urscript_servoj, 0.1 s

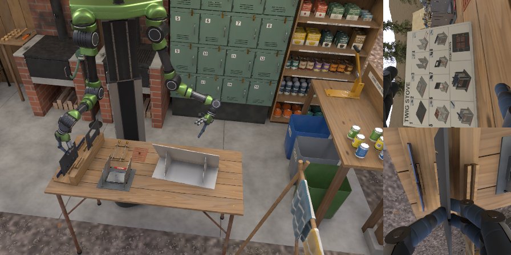R joints 31 -3 102 -32 -89 -90, 410 -460 180, 22 4 -98, 47 87 14, 0, tips 0 -7 144, 12 7 146, -12 6 147. L joints 59 11 64 32 -92 -119, 413 419 159, 53 -81 -24, -14 20 -97, 126, tips 0 75 145, 12 -74 147, -12 -74 147. Torso joints 827. Base. Camera 1963 -233 1565, -72 28 -64, 33 94 4
servoj([0.5367, -0.0457, 1.7719, -0.5510, -1.5502, -1.5734]) # right
rq_move(255) # right
set_thumb([0.000, -0.007, 0.144]) # right
set_index([0.012, 0.007, 0.146]) # right
set_middle([-0.012, 0.006, 0.147]) # right
servoj([1.0235, 0.1900, 1.1193, 0.5566, -1.6087, -2.0825]) # left
rq_move(0) # left
set_thumb([0.000, 0.075, 0.145]) # left
set_index([0.012, -0.074, 0.147]) # left
set_middle([-0.012, -0.074, 0.147]) # left
set_torso([0.827])
set_base([0.000, 0.000, 0.0000])

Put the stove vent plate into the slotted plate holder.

servoj([0.5368, -0.0487, 1.7399, -0.5406, -1.5111, -1.5638]) # right
rq_move(254) # right
set_thumb([0.000, 0.014, 0.132]) # right
set_index([0.012, -0.011, 0.137]) # right
set_middle([-0.012, -0.015, 0.135]) # right
servoj([1.0242, 0.1904, 1.1179, 0.5567, -1.6083, -2.0836]) # left
